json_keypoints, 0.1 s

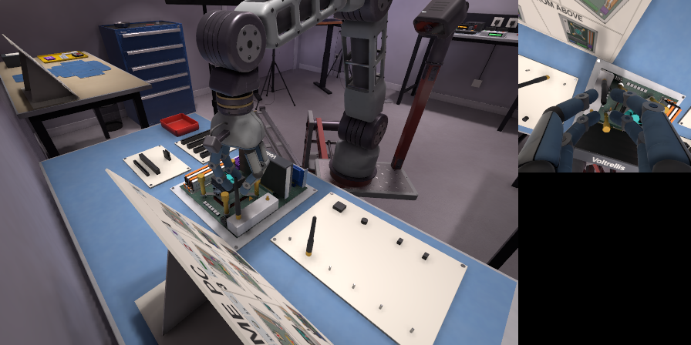R 757 -347 126, 1 0 -100, -28 -96 -1, 16, tips 19 -16 147, 18 16 147, -18 15 146, -18 -15 146. Base. Camera 1157 -263 439, -81 -9 -59, -11 99 -1
{"arm": {"points": [756.4, -347.4, 245.8, 762.3, -329.5, 125.9, 752.2, -364.4, 125.7], "thumb": [18.9, -16.2, 146.5], "index": [18.4, 16.2, 147.0], "middle": [-18.4, 14.8, 146.5], "ring": [-18.4, -14.7, 146.5]}, "base": [0.0, 0.0, 0.000]}

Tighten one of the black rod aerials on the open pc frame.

{"arm": {"points": [756.6, -347.8, 214.8, 761.7, -329.6, 94.9, 753.0, -364.9, 94.7], "thumb": [18.9, -16.2, 146.6], "index": [18.4, 16.0, 147.0], "middle": [-18.4, 15.0, 146.1], "ring": [-18.4, -15.0, 146.6]}, "base": [0.1, 0.1, 0.000]}
